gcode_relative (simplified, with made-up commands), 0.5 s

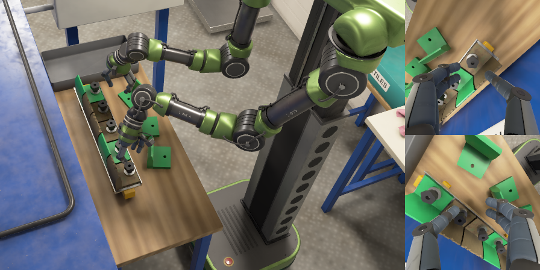R 463 -403 1006, 0 0 -100, -74 67 0, 48, tips 0 -33 146, 12 32 146, -12 32 146. L 542 -82 1028, 0 0 -100, 85 53 0, 44, tips 0 31 146, 12 -30 146, -12 -30 146. Base. Camera 900 852 2438, -35 -51 -79, -89 44 11

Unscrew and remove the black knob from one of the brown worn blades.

T1 G91 G1 X0.0 Y0.0 Z0.0 A0.0 B0.0 C0.0 S47.4
T2 G91 G1 X-2.2 Y-5.0 Z-14.5 A0.0 B0.0 C0.0 S44.2
